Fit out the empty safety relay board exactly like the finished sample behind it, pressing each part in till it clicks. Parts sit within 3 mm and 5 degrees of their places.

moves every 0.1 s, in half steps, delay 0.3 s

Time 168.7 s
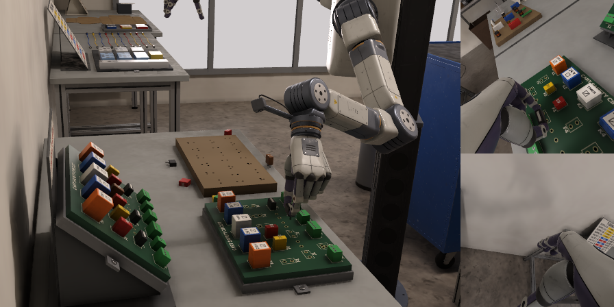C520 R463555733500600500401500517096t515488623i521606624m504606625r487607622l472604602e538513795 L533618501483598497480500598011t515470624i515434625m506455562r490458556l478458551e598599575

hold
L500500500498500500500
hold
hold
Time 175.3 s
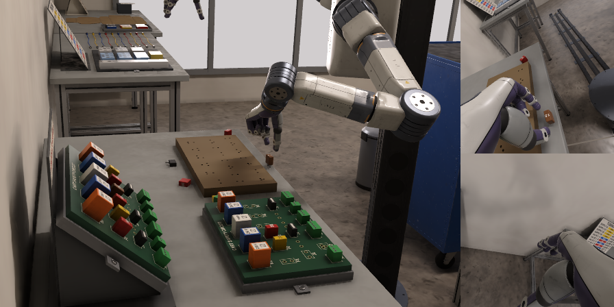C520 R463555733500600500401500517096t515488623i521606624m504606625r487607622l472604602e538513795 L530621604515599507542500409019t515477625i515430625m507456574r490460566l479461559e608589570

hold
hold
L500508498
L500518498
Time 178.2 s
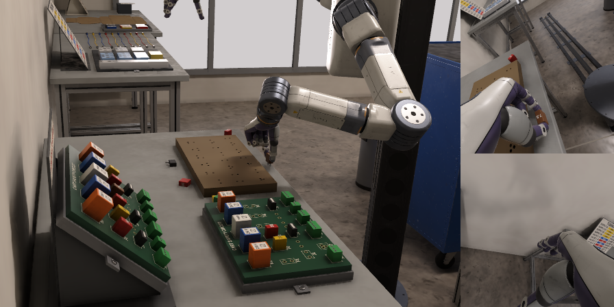C520 R463555733500600500401500517096t515488623i521606624m504606625r487607622l472604602e538513795 L530629606516599506536500407009t515469624i515436625m507456566r491460558l479460553e607596575

L498452452500438500500
L497462444500430500500m500499499r500498499
L497476442500426500500
L497484442500426498500
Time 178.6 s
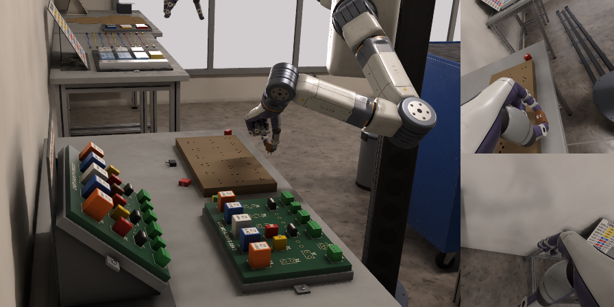C520 R463555733500600500401500517096t515488623i521606624m504606625r487607622l472604602e538513795 L529619601514599509555500416009t515469624i515436625m507456563r490459556l478459551e609595575

L495490442500424500500
L495492442498424500500
L497498442498424500500
L497500442498424500500
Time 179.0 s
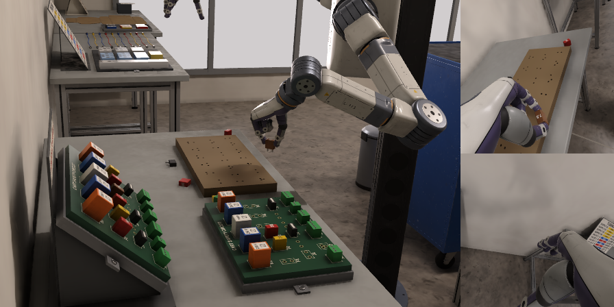C520 R463555733500600500401500517096t515488623i521606624m504606625r487607622l472604602e538513795 L528614591509598516588500452009t515469624i515436625m507455562r490457556l478458551e617597581

L497500444500424500500
L495500444500426500500
L495500444498426500500
L495500444498424500500
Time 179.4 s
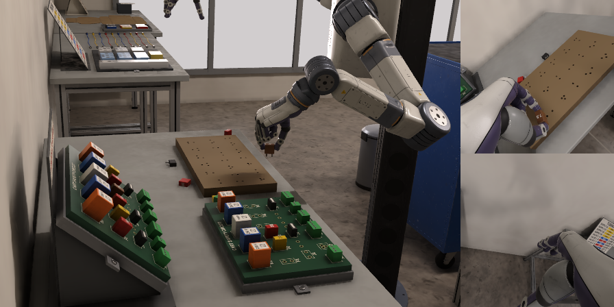C520 R463555733500600500401500517096t515488623i521606624m504606625r487607622l472604602e538513795 L527614579500598517600500502009t515469624i515436625m507455562r490457556l478458551e623600587

L495500446498424500500
L495500446500424498500
L495500446500426498500
L495500446500426498500
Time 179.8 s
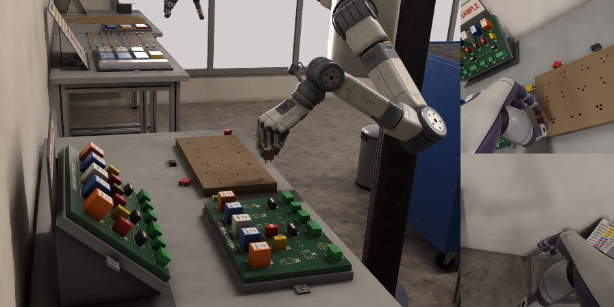C520 R463555733500600500401500517096t515488623i521606624m504606625r487607622l472604602e538513795 L526613568491598515587500550009t515469624i515436625m507455562r490457556l478458551e622604592

L495502446498424500500
L493500446498424498500
L493500444498424498500
L493500444500424498500
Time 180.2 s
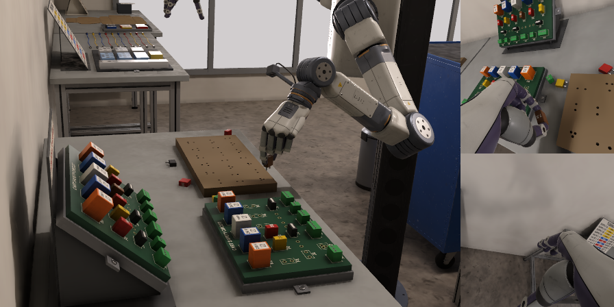C520 R463555733500600500401500517096t515488623i521606624m504606625r487607622l472604602e538513795 L525613557485598509552500585009t515469624i515436625m507455562r490457556l478458551e616608592

L493502444500424498500
L492500447500426498500
L492500453500434498500e422502487
L495500462500448498500e422512507
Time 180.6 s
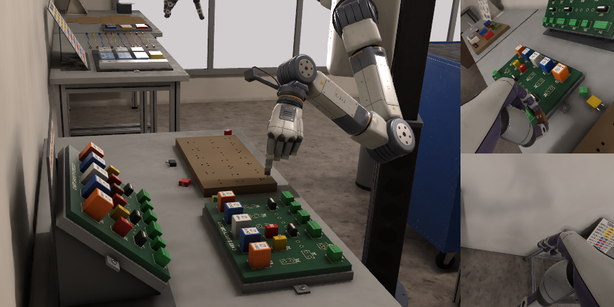C520 R463555733500600500401500517096t515488623i521606624m504606625r487607622l472604602e538513795 L524613546482598501504500600009t515469624i515436625m507455562r490457556l478458551e603611590

L496500470498458500500e395536549
L497500474498462500500e383538567
L494502468500452498500e371522562
L493500457500440498500e370494540
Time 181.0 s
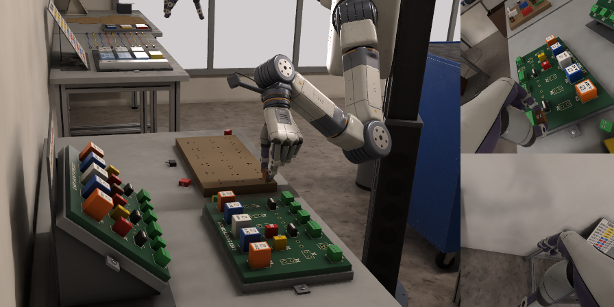C520 R463555733500600500401500517096t515488623i521606624m504606625r487607622l472604602e538513795 L523613537484598494463500593009t515469624i515436625m507455562r490457556l478458551e588612588

L492502449500430498500e370474524
L491502445500426498500e380456508
L491502443500424498500e383440500
L491502443498422498500e384424494
